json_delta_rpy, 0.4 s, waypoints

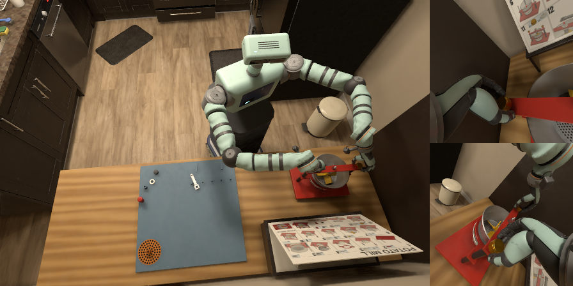R 564 17 212, -1 -1 -100, 33 94 -1, 34, tips 13 16 105, 18 62 105, 3 63 105. L 650 219 211, -1 0 -100, -95 -31 1, 33, tips 13 -16 105, 18 -62 105, 3 -62 105. Base. Camera 665 -517 1207, -38 19 -90, 46 89 -1

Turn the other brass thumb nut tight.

{"right": {"position": {"x": 1.1, "y": -0.4, "z": -0.7}, "rotation": {"roll": 0.2, "pitch": -0.5, "yaw": 42.8}, "thumb": {"thumb_x": -0.3, "thumb_y": 0.1, "thumb_z": 0.0}, "index": {"index_x": 0.0, "index_y": 0.1, "index_z": 0.0}, "middle": {"middle_x": 0.0, "middle_y": 0.2, "middle_z": 0.0}}, "left": {"position": {"x": 1.1, "y": 1.7, "z": 0.4}, "rotation": {"roll": 0.5, "pitch": 0.0, "yaw": 47.5}, "grip": 0.42, "thumb": {"thumb_x": -0.1, "thumb_y": 0.2, "thumb_z": 0.1}, "index": {"index_x": 0.0, "index_y": -0.7, "index_z": 0.3}, "middle": {"middle_x": 0.0, "middle_y": -0.1, "middle_z": 0.0}}}
